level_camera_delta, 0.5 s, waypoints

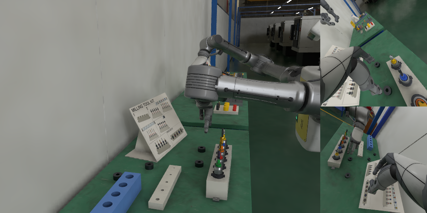R 212 271 1548, 0 100 0, -65 0 -76, 8, tips 17 34 123, 18 68 124, 7 47 80, -11 43 71. L 215 431 1261, 2 100 1, -19 1 -98, 90, tips 10 2 134, 25 -104 137, 6 -105 135, -11 -43 72. Base. Camera 627, -1 25 97, 100 2 0

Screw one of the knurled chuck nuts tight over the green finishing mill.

R500500500500500500501t500500500i499500500m500500499r500500500 L380540460499457501486t502491500i501506498m501509500r500500500 B500499500
